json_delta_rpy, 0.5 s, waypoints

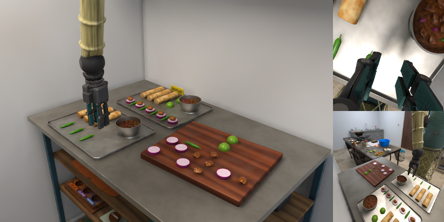R 656 -81 85, 1 0 -100, -3 -100 0, 36. Base. Camera -115 -866 639, 76 48 -43, 53 -85 0

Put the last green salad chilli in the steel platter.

{"arm": {"position": {"x": 44.8, "y": -133.6, "z": 7.5}, "rotation": {"roll": -0.3, "pitch": 0.5, "yaw": 31.4}}, "base": {"forward": 0.1, "left": 0.0, "turn_left": 0.0}}
